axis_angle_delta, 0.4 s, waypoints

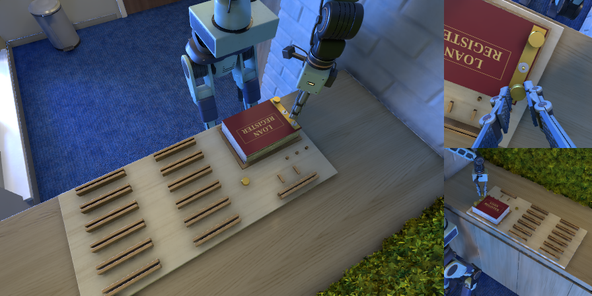R 443 -14 130, 1 -1 -100, -61 80 -1, 23. Base. Camera 716 -445 687, -41 26 -87, 49 87 3

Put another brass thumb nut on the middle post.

position: -0.7 1.2 -0.6; rotation: 0.11 0.07 0.99 2.4; gripper: 0.0
